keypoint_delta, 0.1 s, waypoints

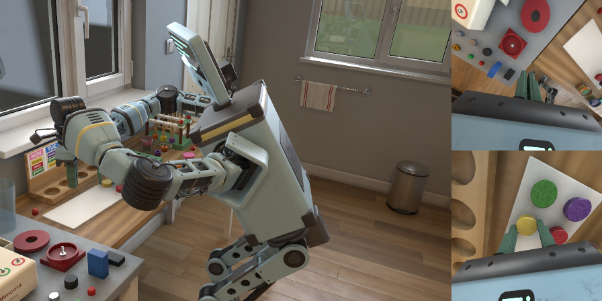R -415 802 1478, -1 100 0, 99 0 16, 41. L -377 558 1006, 0 100 -1, -5 1 100, 3. Base. Camera 832, 3 39 92, 100 -9 0

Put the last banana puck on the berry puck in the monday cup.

R500486501505500501496500499 L500500500500500505500500496 B500500500
